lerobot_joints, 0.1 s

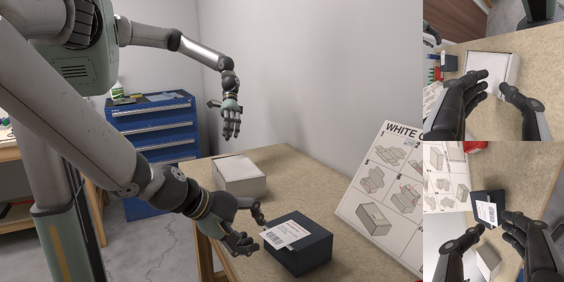R joints 71 96 -133 117 18 -9 -112, 407 -431 981, 72 20 -67, -64 -18 -75, 29, tips 0 -25 145, 23 23 147, 0 23 147, -23 23 146. L joints 81 44 -108 90 -47 31 53, 490 111 1020, -23 -63 -75, -13 78 -61, 19, tips 0 19 145, 23 -18 147, 0 -18 147, -23 -18 147. Torso joints 921. Base. Camera 252 -929 1367, 15 93 -33, 98 -19 -7
{"right_j1.pos": 70.8, "right_j2.pos": 96.3, "right_j3.pos": -132.9, "right_j4.pos": 117.5, "right_j5.pos": 18.1, "right_j6.pos": -8.8, "right_j7.pos": -112.2, "right_grip.pos": 23, "right_thumb_x.pos": 0.0, "right_thumb_y.pos": -24.6, "right_thumb_z.pos": 145.1, "right_index_x.pos": 23.0, "right_index_y.pos": 22.8, "right_index_z.pos": 146.6, "right_middle_x.pos": 0.0, "right_middle_y.pos": 22.5, "right_middle_z.pos": 146.7, "right_ring_x.pos": -23.0, "right_ring_y.pos": 22.8, "right_ring_z.pos": 146.3, "left_j1.pos": 81.0, "left_j2.pos": 43.6, "left_j3.pos": -107.6, "left_j4.pos": 89.8, "left_j5.pos": -46.5, "left_j6.pos": 31.0, "left_j7.pos": 52.9, "left_grip.pos": 15, "left_thumb_x.pos": 0.0, "left_thumb_y.pos": 19.4, "left_thumb_z.pos": 144.9, "left_index_x.pos": 23.0, "left_index_y.pos": -17.9, "left_index_z.pos": 146.8, "left_middle_x.pos": 0.0, "left_middle_y.pos": -17.8, "left_middle_z.pos": 146.6, "left_ring_x.pos": -23.0, "left_ring_y.pos": -17.6, "left_ring_z.pos": 146.6, "t1.pos": 921.0, "forward.pos": 0.0, "left.pos": 0.0, "turn_left.pos": 0.0}

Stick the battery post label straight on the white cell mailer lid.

{"right_j1.pos": 70.6, "right_j2.pos": 96.1, "right_j3.pos": -133.1, "right_j4.pos": 117.5, "right_j5.pos": 18.8, "right_j6.pos": -8.6, "right_j7.pos": -112.1, "right_grip.pos": 24, "right_thumb_x.pos": 0.0, "right_thumb_y.pos": -24.9, "right_thumb_z.pos": 144.4, "right_index_x.pos": 23.0, "right_index_y.pos": 23.4, "right_index_z.pos": 146.1, "right_middle_x.pos": 0.0, "right_middle_y.pos": 23.2, "right_middle_z.pos": 146.1, "right_ring_x.pos": -23.0, "right_ring_y.pos": 23.1, "right_ring_z.pos": 146.4, "left_j1.pos": 81.0, "left_j2.pos": 43.6, "left_j3.pos": -107.6, "left_j4.pos": 89.8, "left_j5.pos": -46.5, "left_j6.pos": 30.9, "left_j7.pos": 52.9, "left_grip.pos": 16, "left_thumb_x.pos": 0.0, "left_thumb_y.pos": 19.6, "left_thumb_z.pos": 145.4, "left_index_x.pos": 23.0, "left_index_y.pos": -18.3, "left_index_z.pos": 146.9, "left_middle_x.pos": 0.0, "left_middle_y.pos": -18.1, "left_middle_z.pos": 146.7, "left_ring_x.pos": -23.0, "left_ring_y.pos": -17.9, "left_ring_z.pos": 146.7, "t1.pos": 921.0, "forward.pos": 0.0, "left.pos": 0.0, "turn_left.pos": 0.0}
